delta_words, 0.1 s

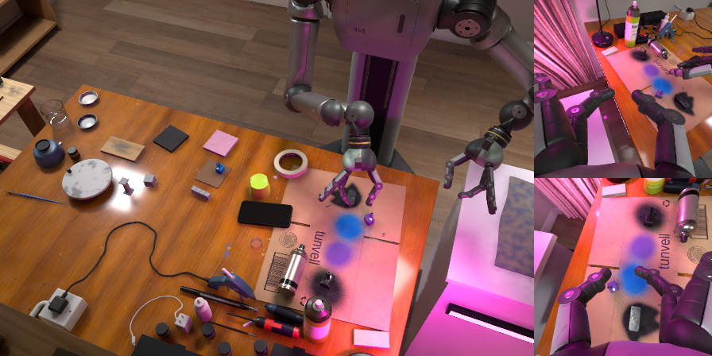R 199 1081 723, 0 73 -69, -99 7 8, 33, tips 0 -26 145, 23 103 129, 0 25 147, -23 103 129. L 433 997 695, -64 50 -59, -67 1 74, 24, tips 0 22 145, 23 -100 132, 0 -20 147, -23 -98 133. Camera 1217, -4 80 60, 100 5 0

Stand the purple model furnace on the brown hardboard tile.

R right 33 down 24 away 7 tipaway 2 ccw 4 tipleft 3 open 1t500500500i500500501m500500500r500500501 L left 1 open 1t500500500i500496497m500500500r500494494
